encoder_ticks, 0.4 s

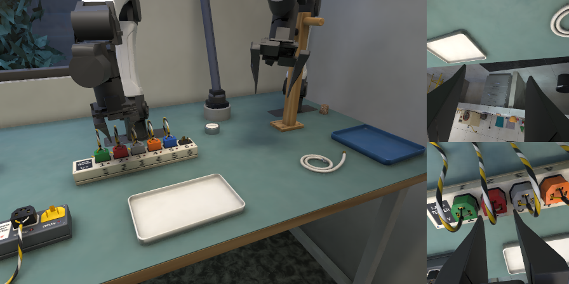R joints -17 -14 123 67 86 -20, 232 -358 888, 7 5 -100, -5 100 4, 37. L joints 48 5 89 53 93 13, 318 9 979, 40 -37 -84, 58 81 -8, 75. Camera 847 -369 1156, -83 34 -45, 39 92 -1
1849,1892,3452,2809,3029,1817,37,2598,2106,3066,2647,3108,2199,75

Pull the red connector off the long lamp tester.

1849,1877,3496,2773,3047,1817,37,2598,2106,3066,2646,3109,2199,75
